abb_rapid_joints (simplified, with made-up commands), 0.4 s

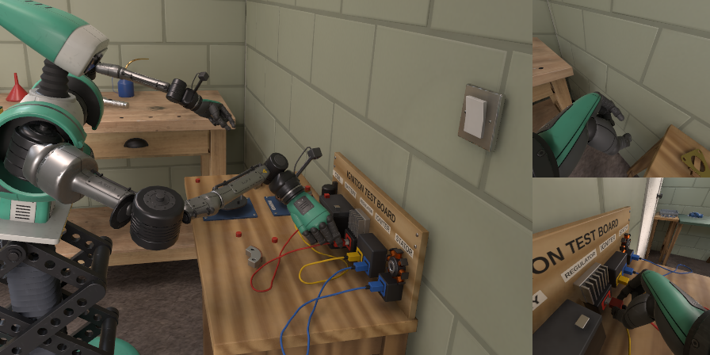R joints 79 38 -68 82 20 -92 133, 704 -286 53, 57 1 -82, 9 -99 5, 5, tips 17 33 124, 15 61 126, 6 45 62, -10 43 55, -22 42 51. L joints 28 105 -23 122 46 -43 130, 560 410 141, 61 -36 -71, -50 -86 1, 15, tips 14 -26 124, 15 -68 125, 7 -43 74, -10 -41 66, -22 -39 60. Torso joints 179. Base. Camera 311 -1246 598, 21 91 -36, 98 -21 3
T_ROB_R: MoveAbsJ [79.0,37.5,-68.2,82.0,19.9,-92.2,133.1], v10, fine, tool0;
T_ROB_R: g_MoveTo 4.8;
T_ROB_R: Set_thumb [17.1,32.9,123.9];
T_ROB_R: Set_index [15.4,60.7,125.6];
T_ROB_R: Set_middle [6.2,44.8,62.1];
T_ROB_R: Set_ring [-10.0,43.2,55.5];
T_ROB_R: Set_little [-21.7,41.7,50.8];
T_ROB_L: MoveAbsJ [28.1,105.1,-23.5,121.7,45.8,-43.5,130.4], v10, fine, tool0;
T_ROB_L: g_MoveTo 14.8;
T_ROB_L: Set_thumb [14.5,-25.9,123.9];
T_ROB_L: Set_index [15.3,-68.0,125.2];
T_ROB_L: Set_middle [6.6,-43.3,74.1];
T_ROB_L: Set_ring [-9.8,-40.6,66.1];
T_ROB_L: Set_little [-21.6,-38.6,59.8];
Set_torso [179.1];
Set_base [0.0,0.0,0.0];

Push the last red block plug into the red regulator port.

T_ROB_R: MoveAbsJ [79.1,37.0,-68.2,81.1,19.8,-91.8,133.0], v10, fine, tool0;
T_ROB_R: g_MoveTo 0.0;
T_ROB_R: Set_thumb [16.7,47.5,118.8];
T_ROB_R: Set_index [17.9,44.2,119.6];
T_ROB_R: Set_middle [6.1,44.9,62.1];
T_ROB_R: Set_ring [-10.2,42.7,55.7];
T_ROB_R: Set_little [-21.0,40.9,51.6];
T_ROB_L: MoveAbsJ [28.0,105.0,-23.4,121.6,45.8,-43.5,130.3], v10, fine, tool0;
T_ROB_L: g_MoveTo 15.2;
T_ROB_L: Set_thumb [13.7,-25.8,123.8];
T_ROB_L: Set_index [15.2,-67.7,125.1];
T_ROB_L: Set_middle [6.5,-43.6,73.7];
T_ROB_L: Set_little [-21.4,-38.6,59.9];
Set_base [-0.1,0.0,0.0];
